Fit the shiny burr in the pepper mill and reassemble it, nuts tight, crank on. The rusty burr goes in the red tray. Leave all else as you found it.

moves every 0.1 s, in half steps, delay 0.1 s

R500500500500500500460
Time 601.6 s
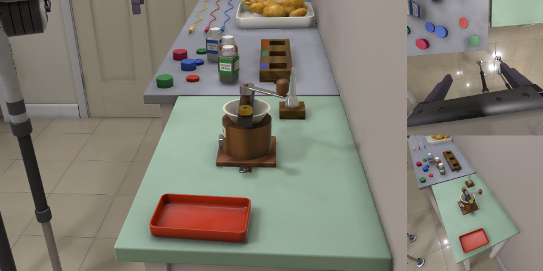C527 R453574595500600500504500400110e374534635

R506498489500500500460
R516498471500502500460
R529494446500508500500
R542492423500512500460
R549490411500516500463
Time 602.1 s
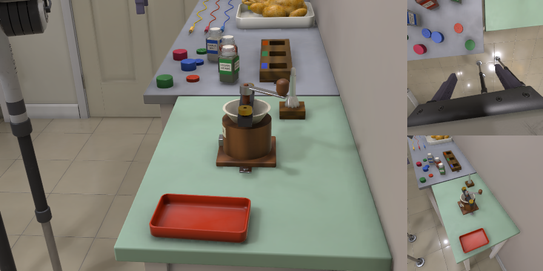C527 R459573584500600500499500400073e385529634

R551490405500516500500e618486488
R551490405498516499500e622494481
R551492405498516499500e616490471
R551492405500516500500e623502463
R553492404500518500500e620502454
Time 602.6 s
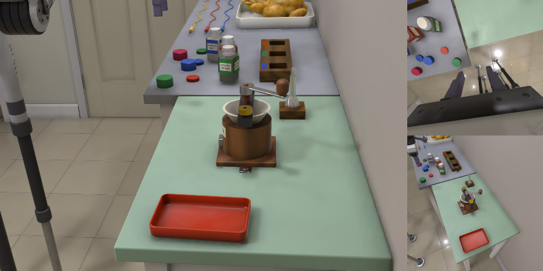C527 R473570558500600500484500401050e418526628

R553492404498518499500
R551492405498516499500e605504438
R551492405498516499500e604516433
R554494405501516498500
R553494404501516498500
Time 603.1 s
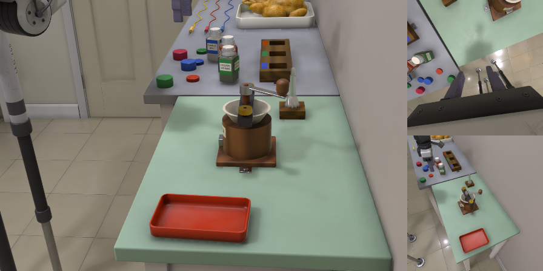C527 R488569532499600500468500405050e447527610

R553494404498516499500
R551496405498516499500
R553498406498516499500
R554498405498518499500
R554500405498518499500
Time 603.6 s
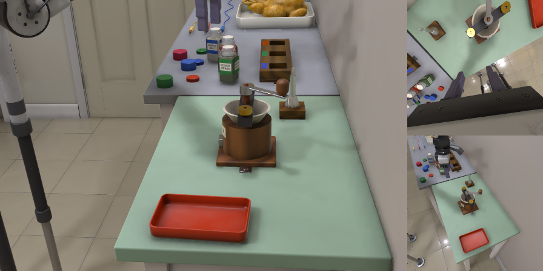C527 R503568506499600500454500411050e464527586

R553504406500516497500
R553510406500516497500
R543516422500514500500
R530522450500508500500
R517518475
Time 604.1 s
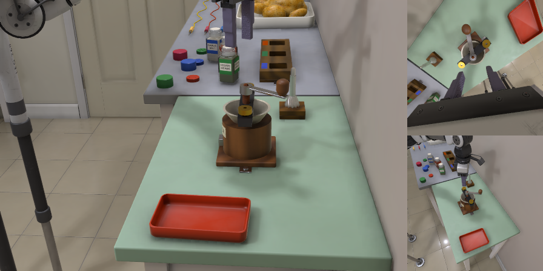C527 R515571485499600501443500418050e473530562

hold
R501500498
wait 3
R500500500
hold
hold
R502516501500502500500
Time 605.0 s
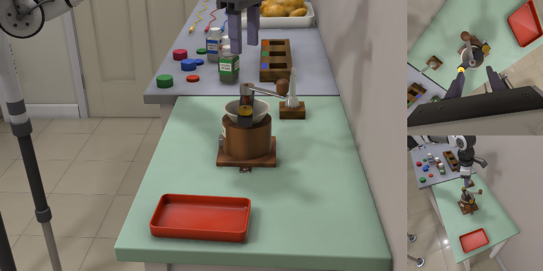C527 R516572484500600500443500418050e473531561

R502536504502502501500
R504560508502502504500
R505576509503504505500
R504572508
R502558504503502503500
